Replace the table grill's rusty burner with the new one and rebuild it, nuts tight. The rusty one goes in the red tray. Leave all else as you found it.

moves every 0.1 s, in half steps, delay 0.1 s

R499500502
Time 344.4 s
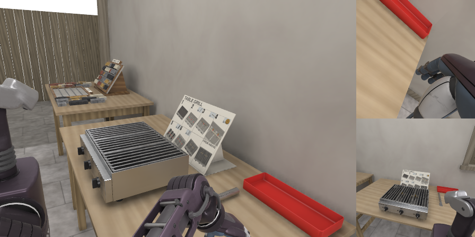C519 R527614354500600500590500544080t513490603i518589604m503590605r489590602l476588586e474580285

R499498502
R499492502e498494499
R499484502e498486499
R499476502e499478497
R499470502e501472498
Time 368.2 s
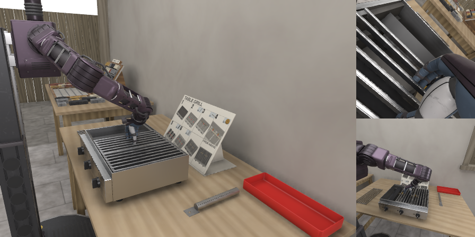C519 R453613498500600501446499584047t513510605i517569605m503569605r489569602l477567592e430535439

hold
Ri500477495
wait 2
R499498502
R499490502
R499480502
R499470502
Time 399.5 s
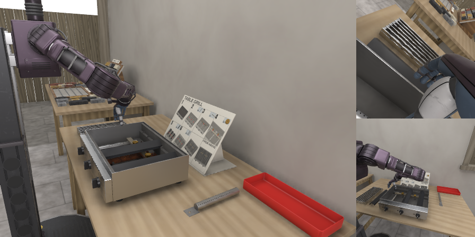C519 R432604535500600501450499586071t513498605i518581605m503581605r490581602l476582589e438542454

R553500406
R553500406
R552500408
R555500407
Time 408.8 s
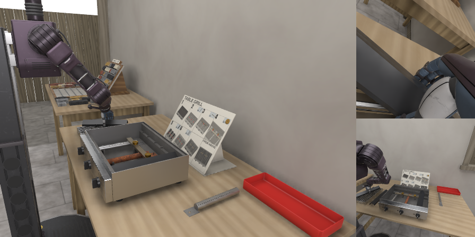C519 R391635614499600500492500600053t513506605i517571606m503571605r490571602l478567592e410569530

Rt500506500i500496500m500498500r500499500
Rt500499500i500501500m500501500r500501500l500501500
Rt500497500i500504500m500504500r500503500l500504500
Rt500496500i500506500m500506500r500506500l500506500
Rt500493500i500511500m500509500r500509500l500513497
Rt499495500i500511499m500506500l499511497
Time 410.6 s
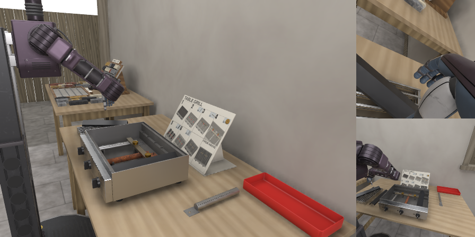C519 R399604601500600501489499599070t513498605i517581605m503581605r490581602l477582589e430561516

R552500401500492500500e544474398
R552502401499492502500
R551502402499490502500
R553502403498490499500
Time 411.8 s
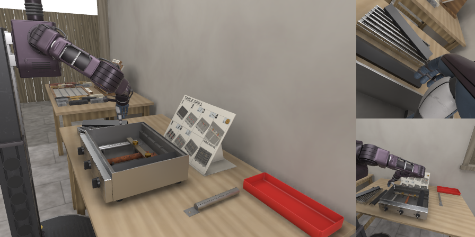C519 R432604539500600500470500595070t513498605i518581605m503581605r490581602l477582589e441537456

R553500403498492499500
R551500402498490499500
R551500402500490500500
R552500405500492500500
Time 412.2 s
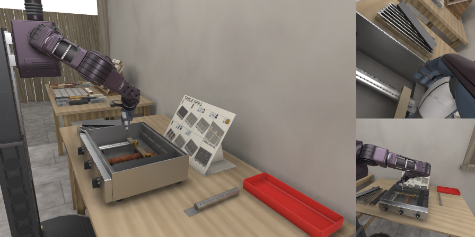C519 R443604519500600500464500593070t513498605i518581605m503581605r490581602l477582589e436529443

R552500405500492500500
R553500403498490499500
R552500405498490499500
R552500405499490502500
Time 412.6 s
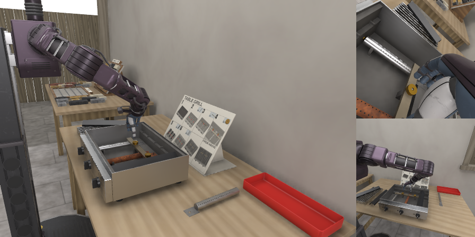C519 R454604499500600500459500591070t513498605i518581605m503581605r490581602l477582589e431525436

R552500405500492500500
R552500405498492499500
R551500402498490499500e510504511
R549498410498492499500e517508518
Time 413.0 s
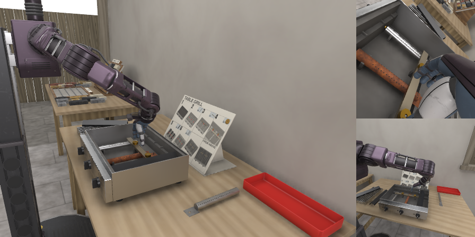C519 R465605478500600501453499588070t513498605i518581605m503581605r490581602l477582589e429525435

R532498445498494499500
hold
R500500500
hold
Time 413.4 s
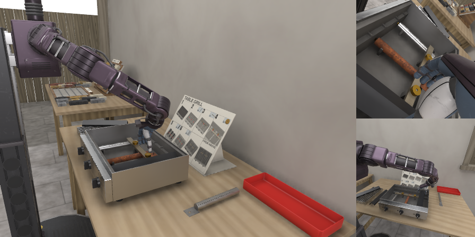C519 R472604466499600501450499586070t513498605i518581605m503581605r490581602l477582589e432526438

hold
hold
hold
R498498503
hold
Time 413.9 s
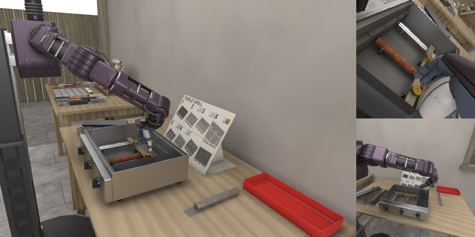C519 R472605466500600500449500586070t513498605i518581605m503581605r490581602l477582589e432526438

hold
hold
R496534502
R496568502
R496578502
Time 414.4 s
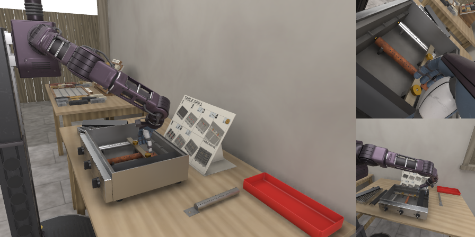C519 R472606466500600500449500586070t513498605i518581605m503581605r490581602l477582589e432527438

R499562502
R496550502
R496542502
R499524502
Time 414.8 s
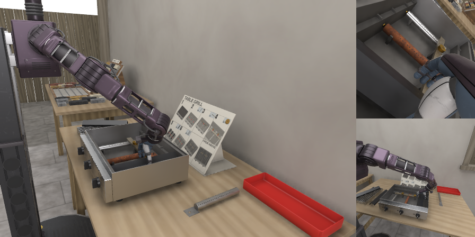C519 R472621466499600500449499586070t513498605i518581605m503581605r490581602l477582589e434537445

R499508502
hold
Rt500505500i500494500m500495500r500495500l500489503
Rl500487503
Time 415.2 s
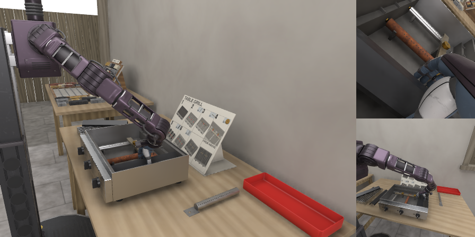C519 R472624466500600500449500586070t513498605i517580605m503581605r490581602l477582589e435539447

Ri500494500m500495500r500495500
Rt500504500i500494500m500495500r500495500l500493500
Rt500504500i500494500m500495500r500495500l500495500
Rt500504500i500494500m500495500r500495500l500495500
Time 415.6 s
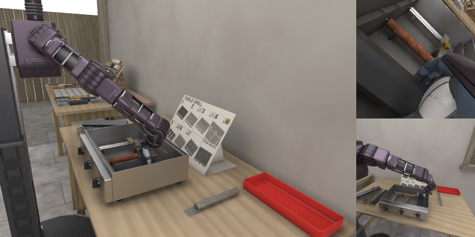C519 R472624466500600500449500586057t513504605i517573605m503574605r490574602l477567592e435539447

Rt500499500i500499500m500495500r500495500l500499500
Rt500504500i500498500m500499500r500494500l500502500
Rt500515500i500494500m500498500r500499500l500503500
Rt501525497i500489499m500496499r500498500
Rt501527497i500487499m500495499
Rt501527496i500486499m500493499l500498500
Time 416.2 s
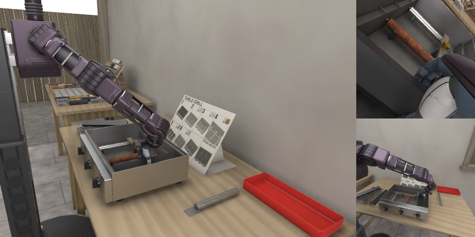C519 R472624466500600500449500586053t513505605i518571605m503571605r490571602l477568592e435539447

Rm500492499
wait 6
R497490501
R496482502
R497474501
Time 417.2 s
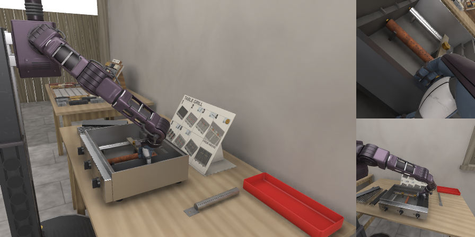C519 R472623466500600500449500586052t513506605i518571605m503571605r490572602l477566592e435539447

R497470501
R497476501
hold
R498496503
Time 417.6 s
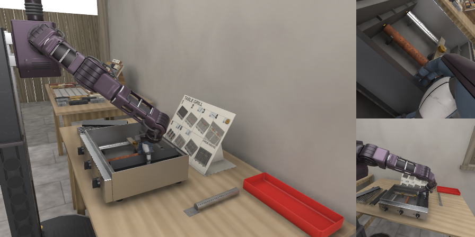C519 R471619466500600500449500586052t513506605i518571605m503571605r490572602l477566592e434535444

hold
hold
R499472502
R498448503
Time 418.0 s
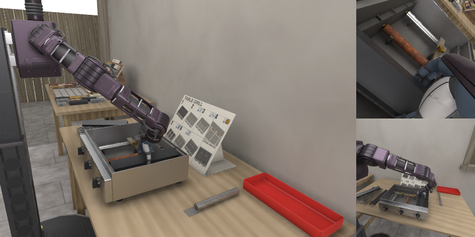C519 R471619466500600500449500586052t513506605i518571605m503571605r490572602l477566592e434535444

R493426507500502500500
R485422521
R467444550500506500500
R449474582500508500500
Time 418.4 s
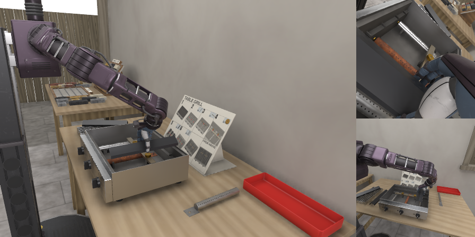C519 R470605469500600500450500587052t513506605i518571605m503571605r490572602l477566592e431527437

R440492597500510500500
R438496600502510501500e501492498
R437496598502510501500
R436498599502510501500
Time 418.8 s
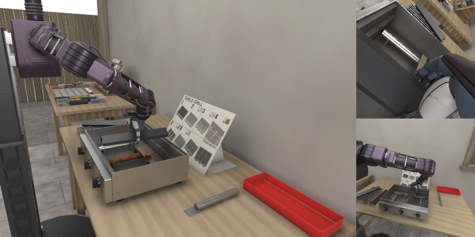C519 R458603488500600500456500590052t513506605i518571605m503571605r490572602l477566592e429523434

R436498599500510500500
R436498599500510500500
R438498600502510501500
R439498599502510501500
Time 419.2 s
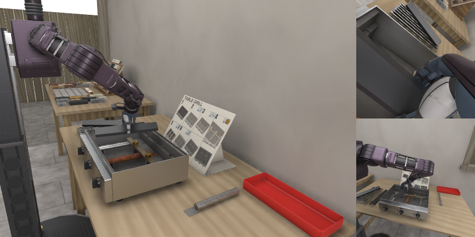C519 R445603508500600499463501593052t513506605i518571605m503571605r490572602l477566592e431525437

R439496599502510501500e533524546
R438496600500510500500
R436496599500510500500
R436498599500512500500
